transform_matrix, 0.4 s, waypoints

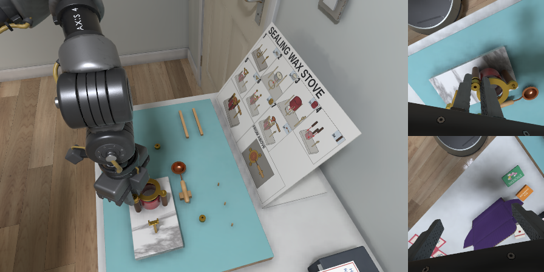R 451 -125 362, 0 0 -100, 36 93 0, 110. L 404 298 114, 0 0 -100, 46 89 0, 15. Base. Camera 512 15 663, 9 62 -78, 100 -9 4
right matrix: -0.932 0.363 0.004 0.451 0.363 0.932 -0.003 -0.125 -0.005 -0.002 -1.000 0.362; gripper: 0.110
left matrix: -0.889 0.458 -0.002 0.404 0.458 0.889 -0.001 0.298 0.001 -0.002 -1.000 0.114; gripper: 0.015
base: 0.000 0.000 0.000

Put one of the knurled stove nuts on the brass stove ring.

right matrix: -0.932 0.363 0.004 0.450 0.363 0.932 -0.003 -0.125 -0.005 -0.002 -1.000 0.362
left matrix: -0.237 0.972 -0.002 0.407 0.972 0.237 -0.001 0.300 0.000 -0.003 -1.000 0.113; gripper: 0.009
